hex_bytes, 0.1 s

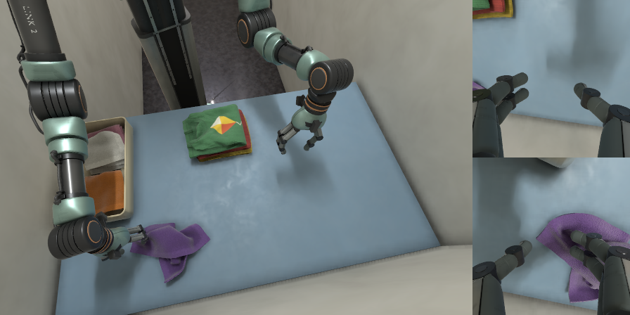R -315 714 28, 4 100 -2, 82 -2 56, 51, tips 0 -35 145, 12 34 147, -12 33 147. L 178 603 299, -12 96 -26, 98 16 11, 61, tips 0 39 146, 12 -38 147, -12 -38 147. Base. Camera 760, 0 92 40, 100 0 0

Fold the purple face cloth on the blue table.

7FE7FA80480080080098C800800800800800800800800800800800800800800800848800800800800800800800800800800800800
